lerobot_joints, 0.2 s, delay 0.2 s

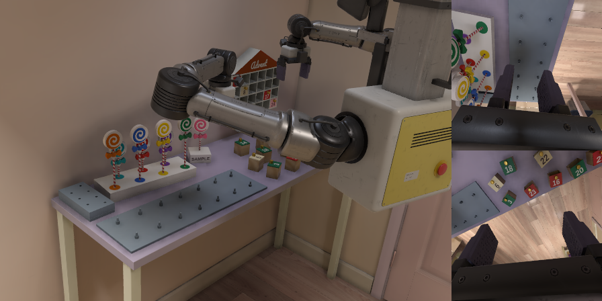R joints 113 20 -94 83 -69 96 -116, 544 -59 348, 0 0 -100, 0 -100 0, 94. L joints 117 59 -107 116 105 -90 -25, 453 294 266, 1 0 -100, -98 -18 -1, 36. Torso joints 339. Base. Camera -728 986 764, 78 -48 -41, -50 -86 7
{"right_j1.pos": 112.7, "right_j2.pos": 20.2, "right_j3.pos": -94.0, "right_j4.pos": 83.5, "right_j5.pos": -69.3, "right_j6.pos": 96.3, "right_j7.pos": -116.3, "right_grip.pos": 100, "left_j1.pos": 117.5, "left_j2.pos": 59.3, "left_j3.pos": -107.0, "left_j4.pos": 115.5, "left_j5.pos": 105.1, "left_j6.pos": -90.0, "left_j7.pos": -25.1, "left_grip.pos": 38, "t1.pos": 338.9, "forward.pos": 0.0, "left.pos": 0.0, "turn_left.pos": 0.0}

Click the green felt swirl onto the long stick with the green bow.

{"right_j1.pos": 112.7, "right_j2.pos": 20.2, "right_j3.pos": -94.0, "right_j4.pos": 83.5, "right_j5.pos": -69.3, "right_j6.pos": 96.2, "right_j7.pos": -116.3, "right_grip.pos": 100, "left_j1.pos": 115.8, "left_j2.pos": 53.7, "left_j3.pos": -108.0, "left_j4.pos": 99.8, "left_j5.pos": 105.8, "left_j6.pos": -90.3, "left_j7.pos": -35.6, "left_grip.pos": 32, "t1.pos": 339.1, "forward.pos": -0.1, "left.pos": 0.0, "turn_left.pos": 0.0}
